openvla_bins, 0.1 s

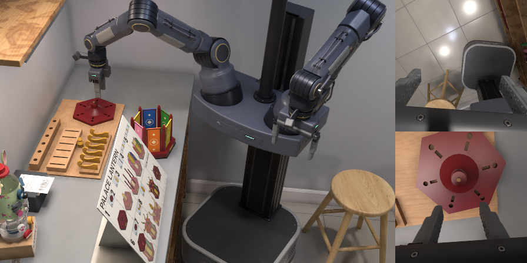R -390 -164 2073, -4 79 62, 15 -61 78, 50. L 285 47 1552, -5 78 62, -82 -39 43, 110. Base. Camera 1292, 5 -78 -62

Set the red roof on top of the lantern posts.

119 133 134 128 123 125 116 128 128 128 128 128 128 255 128 128 128
